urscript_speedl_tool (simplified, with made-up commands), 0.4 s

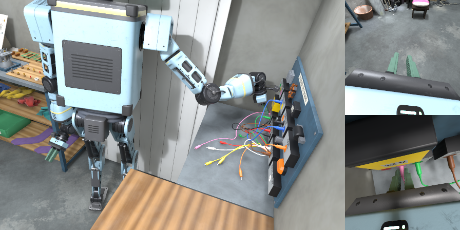R 599 694 1093, 49 85 -17, -32 -1 -95, 10. L -606 1094 994, -33 55 -77, -84 20 50, 22. Base. Camera 1598, 6 58 82, 99 -11 0

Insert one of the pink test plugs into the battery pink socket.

right: speedl(in_tool([0.006, -0.001, -0.005, 0.00, 0.02, 0.00]), a=5)
right: rq_move(204)
left: speedl(in_tool([0.000, 0.000, 0.000, 0.00, 0.00, 0.00]), a=5)
left: rq_move(204)
set_base([0.000, 0.000, 0.000])
